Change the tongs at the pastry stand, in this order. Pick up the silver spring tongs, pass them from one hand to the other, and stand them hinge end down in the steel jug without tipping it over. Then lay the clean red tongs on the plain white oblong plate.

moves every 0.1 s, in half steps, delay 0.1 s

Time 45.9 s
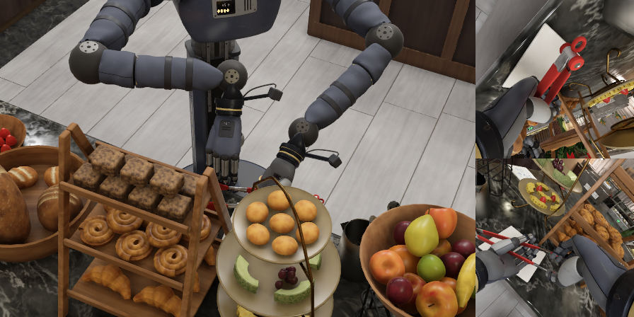C546 R504766497505600498482499402026t515526624i521567625m504568625r487568622l472570609e425712530 L520778479450482415516402512000t515458622i521447625m504447625r488435622l472444609e597728574

R506542499496496502500 Lt502488495i499507497m500503498r500503499
R504538500 Lt502486495i499508497m500503498l501501500
R502532499 Lt501497499i500503499m500501500r500501500
R502522499499500498500 Lt501504502i500501500m500499501
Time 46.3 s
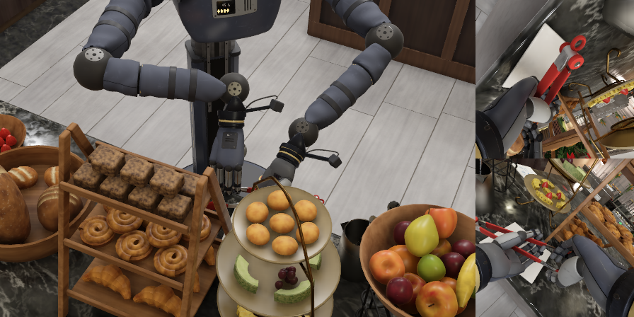C546 R505776497504600496485497401026t515526624i521567625m504568625r487568622l472570609e426717530 L520778479450482415516402512000t514455621i521447625m504448624r488436621l472445609e597728574

R502514499 Li500501500
R500506500
Lt501499499
Lt501491497i499505498m500502499r500502499l501501500
